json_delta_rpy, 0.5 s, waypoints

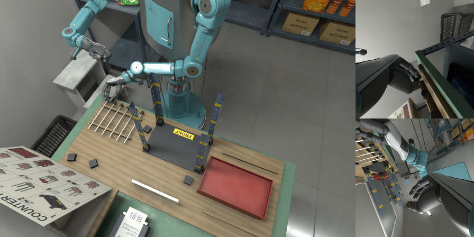R 426 -50 1095, 29 92 27, -84 38 -38, 16, tips 16 31 124, 24 62 125, 7 62 125. L 485 -16 873, 82 36 -44, -40 92 0, 7, tips 16 -35 124, 23 -54 125, 6 -58 125. Base. Camera 668 713 1785, -34 -37 -86, -73 69 -1

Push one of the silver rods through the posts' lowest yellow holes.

{"right": {"position": {"x": -0.1, "y": 0.0, "z": 0.1}, "thumb": {"thumb_x": 0.1, "thumb_y": 0.1, "thumb_z": 0.0}, "index": {"index_x": 0.0, "index_y": -0.8, "index_z": 0.0}, "middle": {"middle_x": 0.2, "middle_y": 0.2, "middle_z": -0.1}}, "left": {"position": {"x": -7.7, "y": 11.4, "z": 39.8}, "rotation": {"roll": 3.0, "pitch": -10.7, "yaw": -3.9}, "grip": 0.00, "thumb": {"thumb_x": 1.1, "thumb_y": -15.0, "thumb_z": -5.0}, "index": {"index_x": -1.5, "index_y": 6.7, "index_z": -2.4}, "middle": {"middle_x": -0.5, "middle_y": 8.1, "middle_z": -3.7}}}
